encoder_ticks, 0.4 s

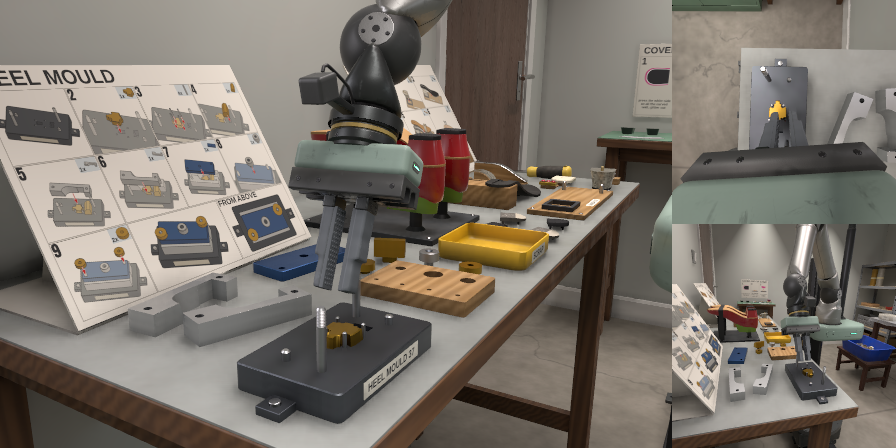R joints 60 33 19 113 27 21 104, 466 -324 877, 42 4 -90, 10 -99 0, 14. Torso joints 498. Camera 919 -36 1060, -82 -52 -24, -54 84 -1
2735,2423,2260,3335,2356,2291,3232,14,498

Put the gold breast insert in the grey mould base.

2855,2436,2332,3258,2242,2534,2950,14,498
